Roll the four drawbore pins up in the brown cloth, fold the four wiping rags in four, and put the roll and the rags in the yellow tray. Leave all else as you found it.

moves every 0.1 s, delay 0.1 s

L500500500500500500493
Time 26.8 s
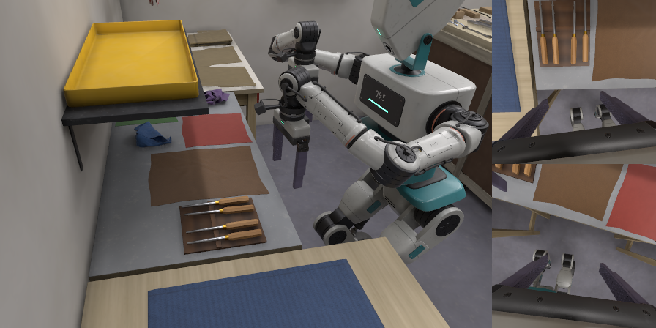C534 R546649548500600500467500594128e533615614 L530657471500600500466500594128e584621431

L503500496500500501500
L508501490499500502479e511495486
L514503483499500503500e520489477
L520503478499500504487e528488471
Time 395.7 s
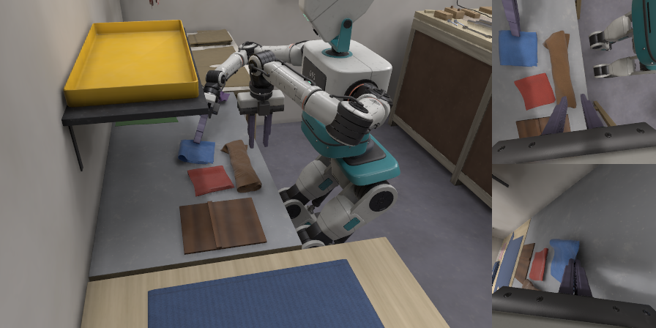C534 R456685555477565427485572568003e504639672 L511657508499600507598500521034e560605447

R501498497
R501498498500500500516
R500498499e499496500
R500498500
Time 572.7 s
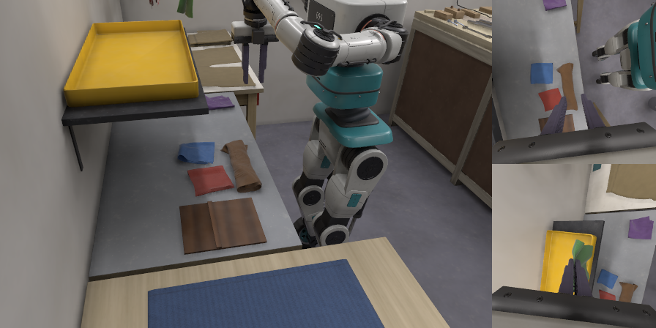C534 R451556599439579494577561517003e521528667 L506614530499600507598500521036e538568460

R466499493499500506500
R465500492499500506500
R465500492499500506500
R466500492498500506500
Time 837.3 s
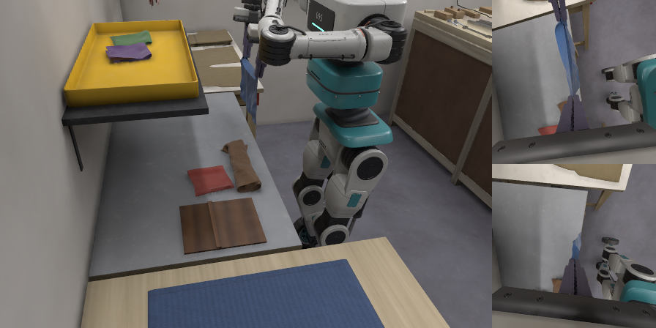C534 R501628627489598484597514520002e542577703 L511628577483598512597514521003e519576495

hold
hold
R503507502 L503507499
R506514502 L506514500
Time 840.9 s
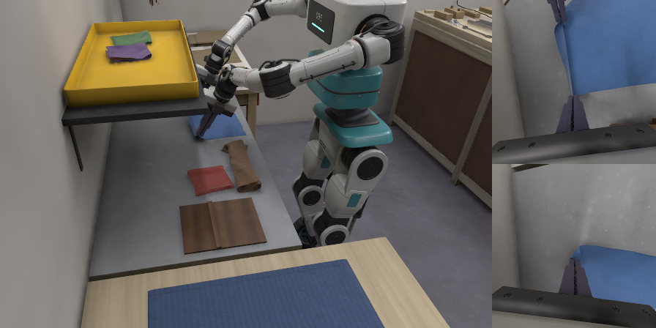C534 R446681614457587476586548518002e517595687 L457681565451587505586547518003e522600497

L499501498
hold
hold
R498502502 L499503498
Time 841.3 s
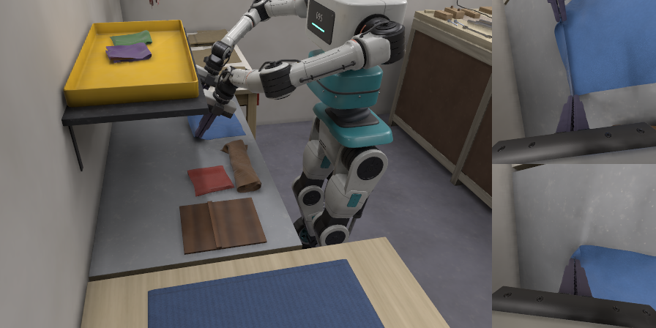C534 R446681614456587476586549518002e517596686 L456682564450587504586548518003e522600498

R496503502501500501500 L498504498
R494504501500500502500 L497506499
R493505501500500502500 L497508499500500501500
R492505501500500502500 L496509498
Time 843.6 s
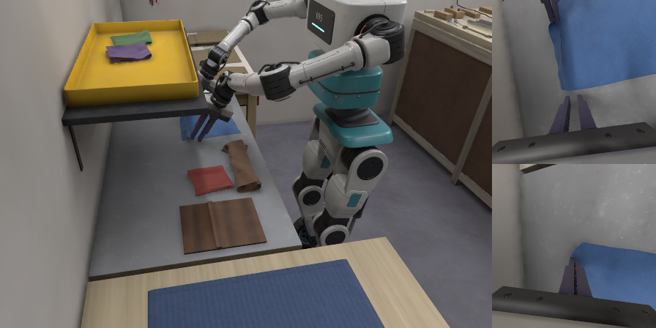C534 R438684614450583476582555518002e515599684 L454685564450586504585549519022e522602500

R494503504500500501500 L502494500500499498500
R493503504500500501500 L502493500500499498500
R492503504500500502500 L503494499500500498500
R493502503 L502495498
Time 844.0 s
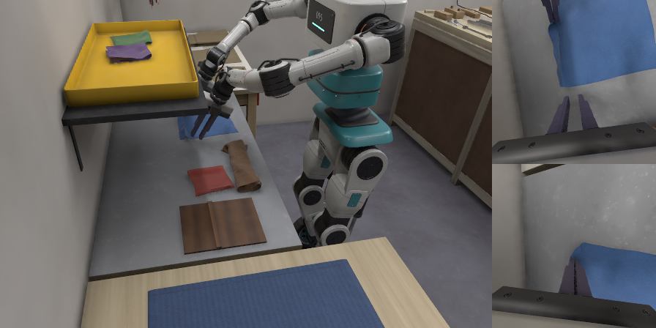C534 R435685616449582475581556518002e515599684 L455683564452588503586547519022e522600499

R496501502 L501496499500500499503
R498500501
R499500501 L500499500
hold
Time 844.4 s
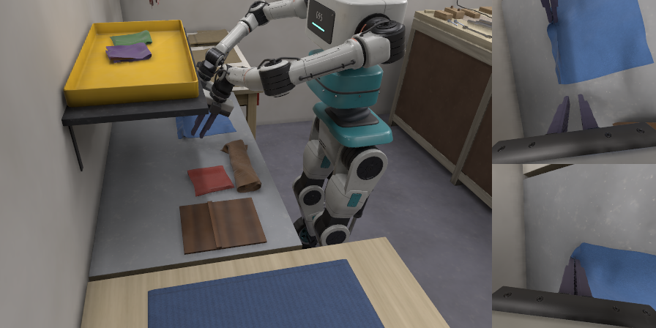C534 R433686617448581475580557517002e515599683 L455681563453588503587545519022e522599498

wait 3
R500500500500500500510
R500500500500500500509
R500499500 L501500501500500499500
R500498500500500500514
R500497500 L501499502
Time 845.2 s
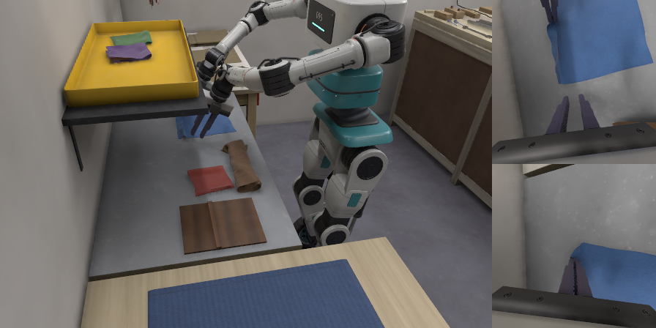C534 R433686617448581475580557518003e515599683 L455681563453588503587545519025e522599499

R500497500500500500508 L501500502500500499500
R500497500 L501500503
R500495500500500499503 L502500504501500498503
R502492501501500498500 L503500507501500497500
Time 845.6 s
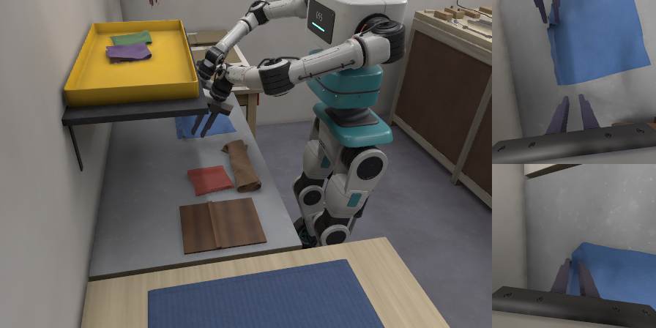C534 R433685617448581475580557517020e515599684 L456681564455589503588544519025e521599499

R503489502501501497500 L502500509501500497505
R504488502501501497500 L503501512501500497500
R505490503502500496505 L503501512502500497506
R506494503503500495500 L503500513503500497500
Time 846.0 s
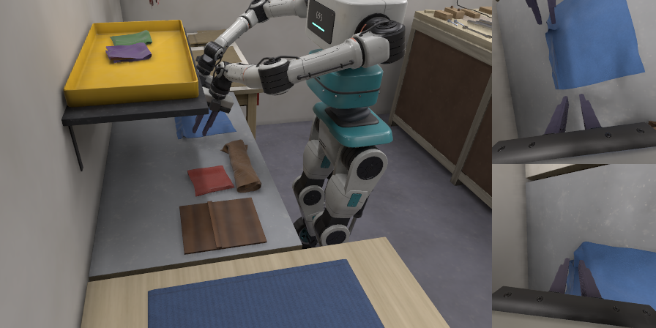C534 R434680617451584477583554518023e515596685 L457681568459591505590539520030e521599502

R507499504504499494500e494492497 L503500512503499496500
R508501505504498492500 L503501512503499495500
R509501507504498491504 L503501512503498495503
R510502508505499492500 L504501513503498496500
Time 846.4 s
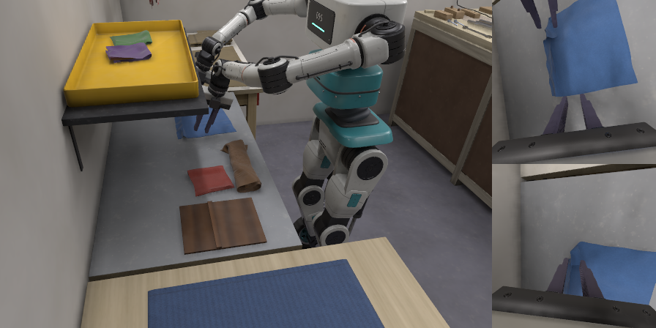C534 R437679619459589481587545521028e513593684 L458681573465593508592533522031e521600506

R511503510505499492503 L504501513504498496500
R512502510505498491500 L503501513504498495500
R512502510505498492500 L503502512503498495500
R510503509504499494500 L503502510502499497500
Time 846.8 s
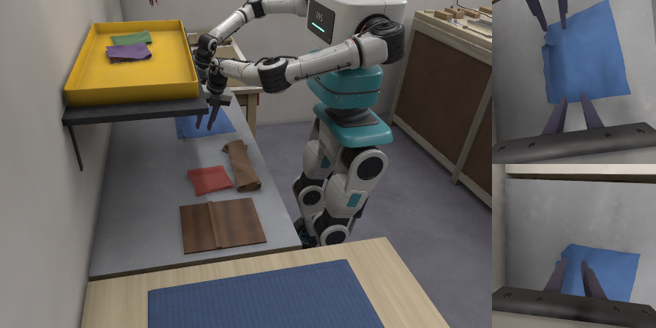C534 R442680623469594486591533525035e512592683 L460682578470595512593526526034e521601510

R507503507502500495500 L502501507502499498503
hold
hold
hold
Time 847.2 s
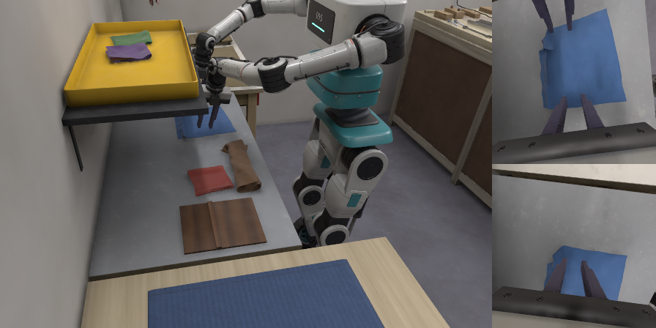C534 R445681626478597490593524528035e512591682 L461682582474596515593521529034e521602513

hold
hold
hold
R500503501501499499500 L499502500501499499500
R500506502 L499504501501499497500
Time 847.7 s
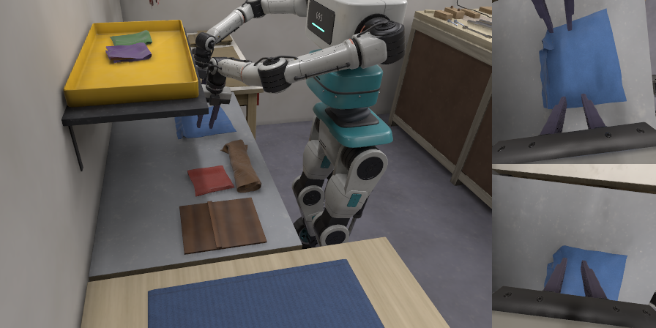C534 R445681626478597490593524528035e512591682 L461682582474596515593521529037e521602513

R499509502501499498500 L499506501502499496500
R499510502501498497500 L498507501503498496500
R500510502501498497500 L499508501502499496500
R501509501 L500507501501500497500
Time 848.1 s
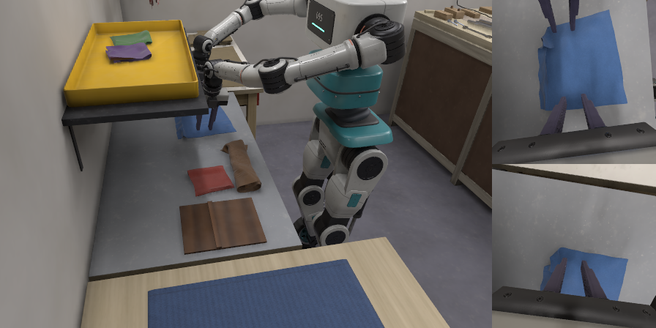C534 R445684627481598491593521531035e510593680 L460685583479596517594515532037e522604515

R500507501 L500506500
R500505500500500500500 L500505500
R500504499 L500504500
L500503500
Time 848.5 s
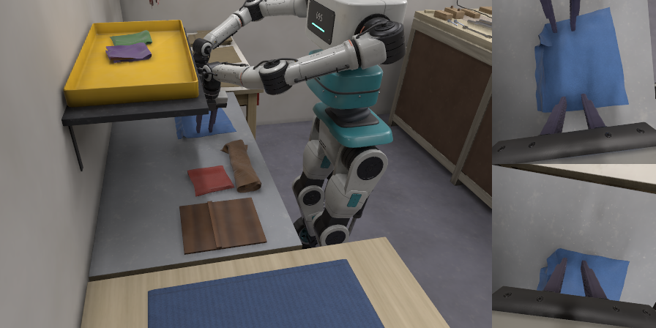C534 R445688627483598491593519531035e510594679 L460688583482597518594512532037e522605517

R500501500
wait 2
R501501499500500499500 L501502499
R503501498501501499500 L502502497499500499500
R505501496501501498500 L504502495498500498500
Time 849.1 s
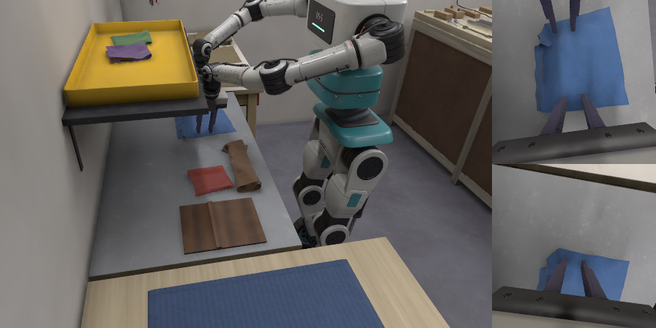C534 R445688627483598491593519531035e509594679 L460688583482597518594512532037e522606517

R507502495501501498500 L505502493498501498500
R507502495501502498500 L505502493498501498500e499496497
R507502494501502498500 L505502493498501498500
R507502494501501498500 L505502493497501498500
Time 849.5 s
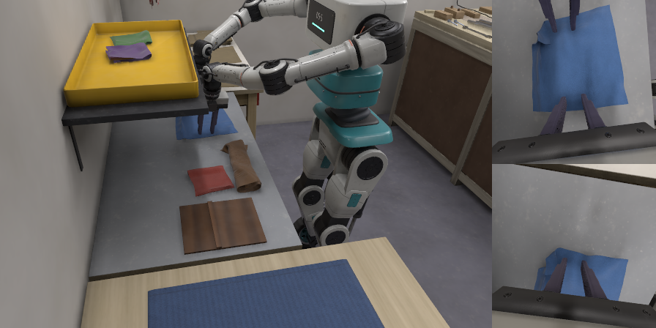C534 R448688626485599493594516530035e508594678 L462688581484597516595510531037e522605516

R508502494501501497500 L505502492497501498500
R507502494501502497500 L505502493498502498500
R507502494501502498500 L505503493498502498500
R508502494501501498500 L505503493497501498500
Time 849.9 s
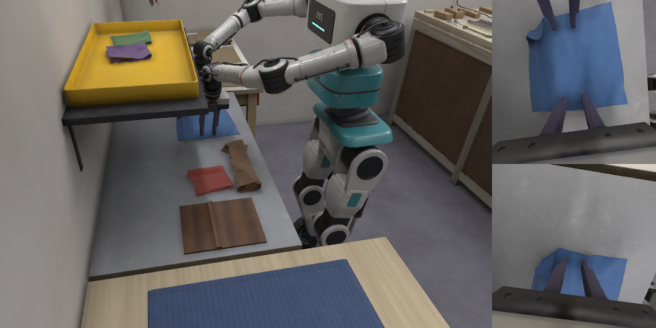C534 R451688623489599495595512528035e507594676 L464688578487598513595509529037e522604515

R508502494501501498500 L506503493497501497500
R507502494501501497500 L506503493497501497500
R507502494501502497500 L505503493497501498500
R507502495501502498500 L505503493497501498500
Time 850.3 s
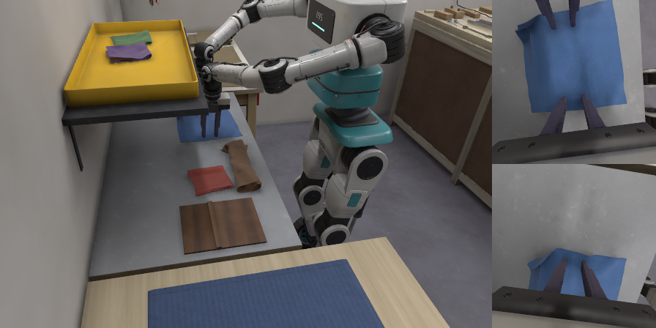C534 R454689620492600498596508527035e506595674 L466689575491599510596506527037e522604515

R508502495501501498500 L505503493497502498500
R508502494501501498500 L505503493497502498500
R508502493500502498500 L506503493497501498500
R507502494500502498500 L506503493497501498500
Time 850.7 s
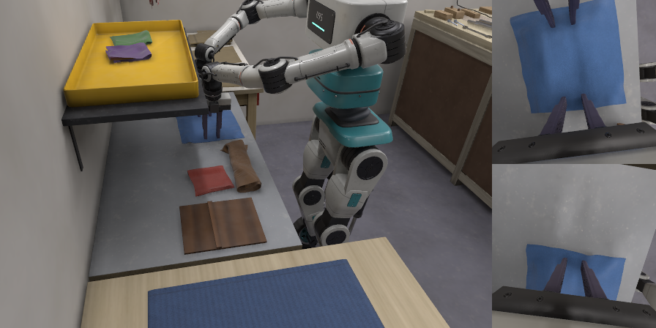C534 R457689618495600500597505525035e505595673 L468689573494600507597504525037e522604515

R507502494500501498500 L506503493497502498500
R507502494500501498500 L505503493497502498500
R507502495500501498500 L505503493498501498500
R506502496500501498500 L504503494498501498497
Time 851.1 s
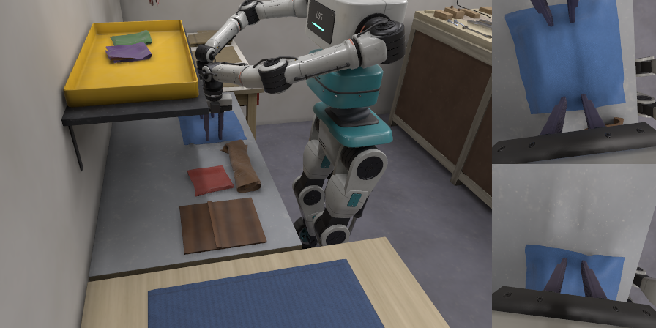C534 R461689616498600500597502522035e504596671 L471689570498600503597502522037e522603515

R504502497500501499500 L503503495
R502502498 L502503497499500499500
hold
hold
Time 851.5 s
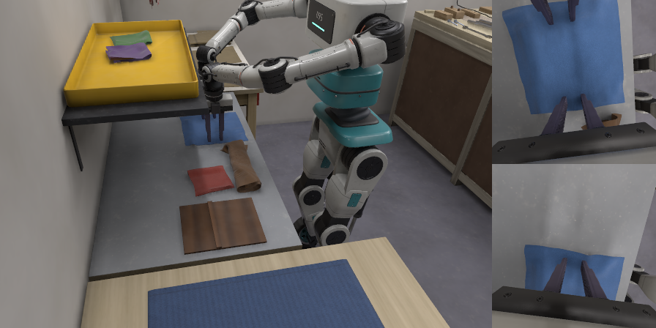C534 R462689614500600501598500521035e504596671 L472689569500600501598500521034e522603514

hold
hold
L500503499500500500503
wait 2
R500502500500500500492 L501503499499500500494
L501503499499500499490
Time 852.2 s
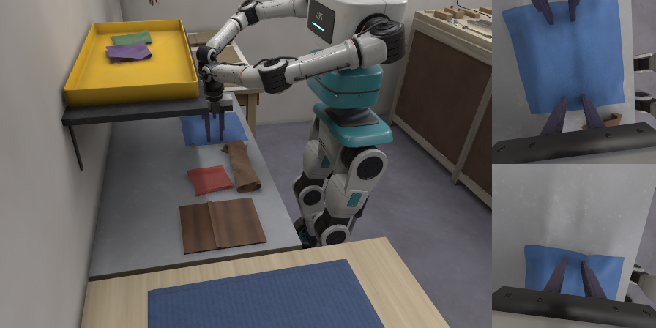C534 R462689614500600501598500521035e504596671 L472689569499600501598500521037e522603514

L500503499500500499490
L500503499500500500490
R500502500500500500503
L501503500500500500503
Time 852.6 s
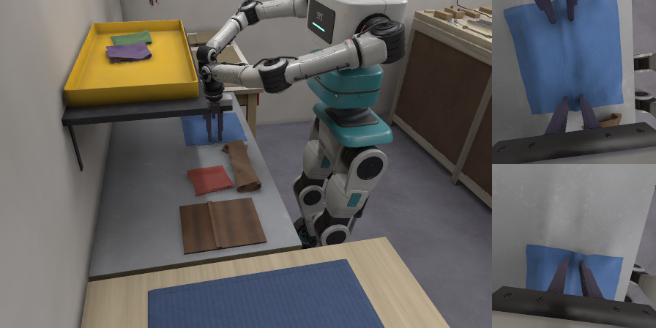C534 R462689614500600501598500521027e504596671 L472689568500600501598500521027e522603515

hold
hold
R500502500500500500490 L501503500500500499492
R500502500500500500490
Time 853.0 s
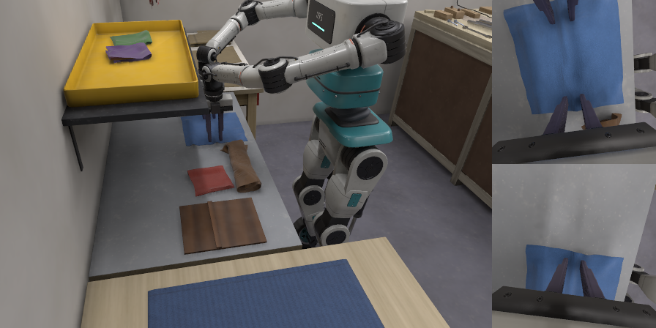C534 R462689614500600501598500521030e504596671 L472689568499600500598500521030e522603515

R500502500499500500490 L501503500500500500492
hold
R499502501500500500504
hold
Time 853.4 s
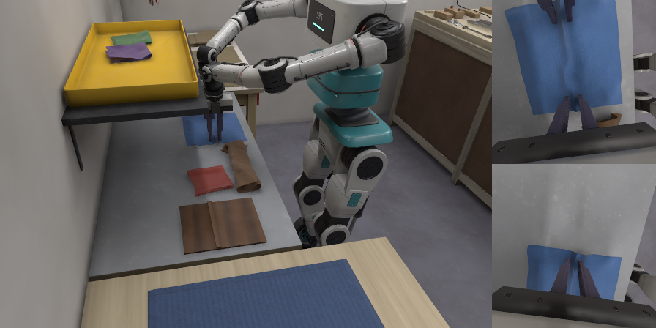C534 R463689614500600500598500521020e504596671 L472689568499600500598500521022e522603515

hold
R500502500500500500490 L500503499500500500494
R500502500500500500490
R500502500500500500490
hold
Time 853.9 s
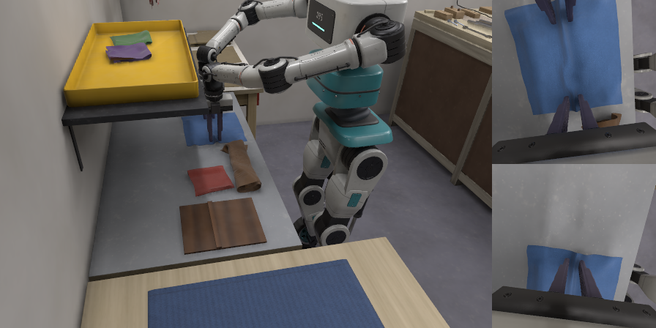C534 R462689614500600501598500521024e504596671 L472689568499600501598500521021e522603515

R499502501500500500504
hold
hold
R500502501500500500495 L500503499500500500494
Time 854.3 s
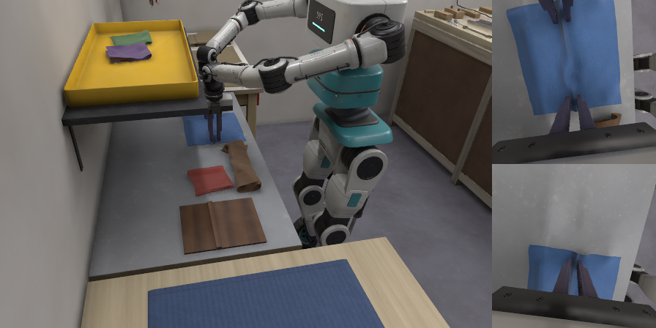C534 R462689614500600501598500521018e504596671 L472689568499600501598500521017e522603515

R500502500500500500491
R500502500500500500491
R500502501500500499491
R499502501500500500504
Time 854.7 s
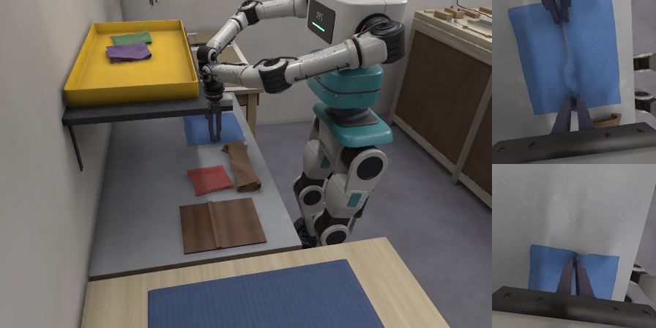C534 R463689614500600501598500521008e504596671 L472689568499600501598500521011e522603514

R499502501500500500500
hold
hold
R499502500500500500494 L500503499500500499496
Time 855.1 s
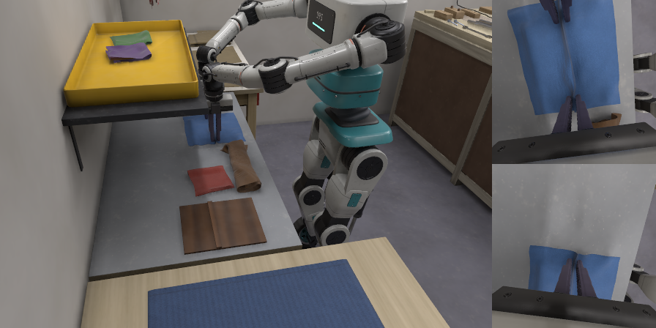C534 R463689614500600501598500521012e504596671 L472689568499600501598500521011e522603514

R499502500500500500494
R499502501500500500494
L500503500500500500504
hold
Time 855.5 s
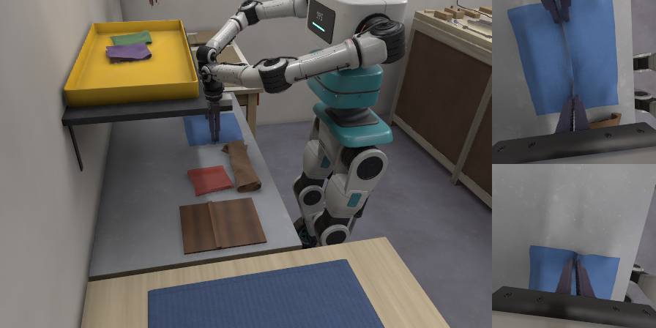C534 R462689614500600501598500521003e504596671 L472689568500600501598500521004e522603515

R500502500500500500505
R500502500500500500495 L500503500500500500495
hold
hold
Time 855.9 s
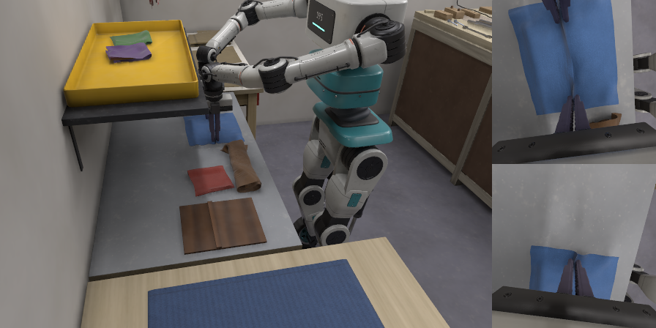C534 R463689614500600501598500521006e504596671 L472689568500600501598500521004e522603515

hold
hold
hold
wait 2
R499497501499500502500 L500498500500500503500
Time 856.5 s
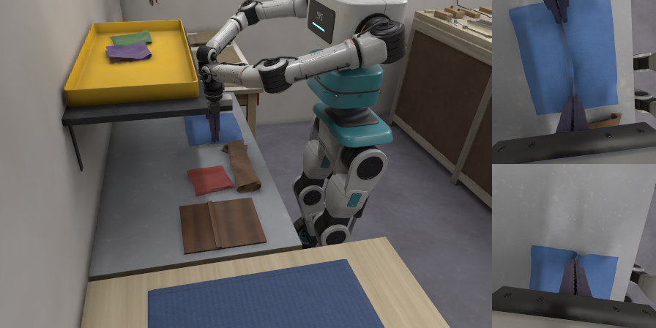C534 R463689614500600501598500521002e504596671 L472689568500600501598500521003e522603515

R500491501498500505500 L500492500499500506500
R500483500497500508500 L500484499499500508500
R499478500497500510500 L500479500499500510500e496486482
R498477500497500511500 L499478499498500511500e496483484
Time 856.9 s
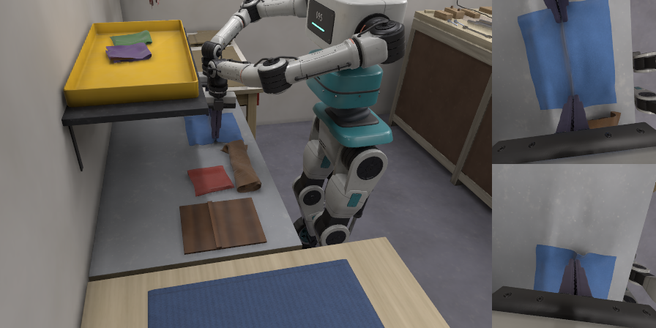C534 R463684614491600498597509521002e506594675 L472684568490599499597510521003e521602510

R497478499497500511500 L498478499498500510500
R496478499497500509500 L497477499499500509500
R496478499497500507500 L496477499499500508500
R495478499498500507500 L495477499499500507500
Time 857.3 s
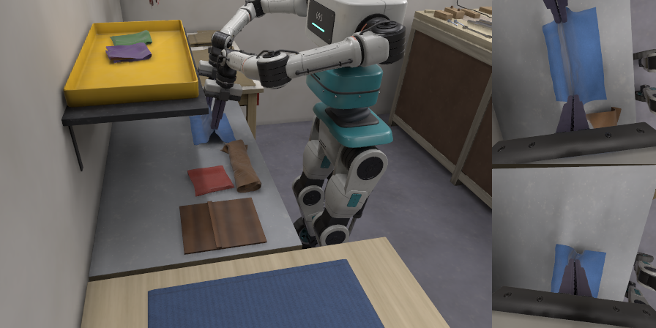C534 R461674614476597493595525520002e511591682 L471674568475597498595525521003e520595504

R494477499498500507500 L494478499499500507500
R493477499498500507500e506490508 L493478498499500507500
R492479498498500507500 L491478498499500507500
R490480498498499506500 L490480498499500507500
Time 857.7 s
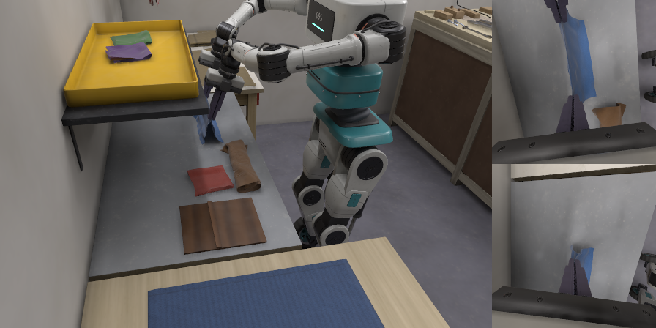C534 R458664614466593490591536519002e514587686 L468664567464593496591536520003e519590501

R488482498498499506500 L489482498499500507500
R485483497497500507500 L486483497499500507500e499489499
R484485496497500507500 L483485496499501507500e499489499
R486489497498500506500 L485489497500501506500
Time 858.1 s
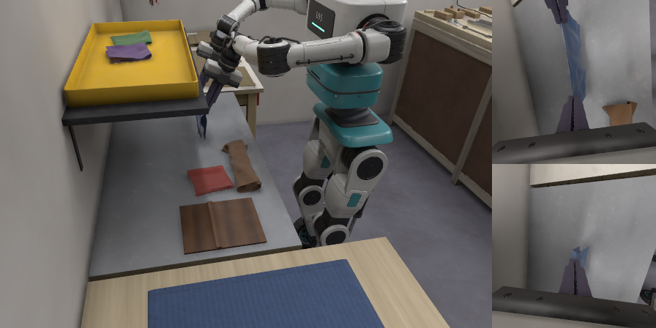C534 R454657612458590487588544519002e516585687 L464657566456590495588544520003e519585500

R489493498499500504500 L489493498500500505500
R494496499499500502500 L494496499
hold
R500500500
